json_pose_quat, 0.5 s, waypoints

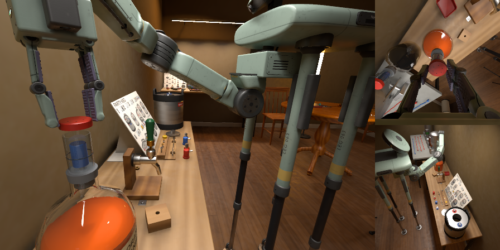R 689 360 341, -9 14 -99, -81 -58 0, 41. Base. Camera 578 640 403, -19 -94 -29, -98 19 3
{"arm": {"position": [0.689, 0.360, 0.341], "rotation": [0.040, -0.886, 0.455, 0.072], "gripper": 0.041}, "base": [0.000, 0.000, 0.000]}

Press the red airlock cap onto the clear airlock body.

{"arm": {"position": [0.689, 0.362, 0.335], "rotation": [0.041, -0.885, 0.457, 0.075], "gripper": 0.033}}
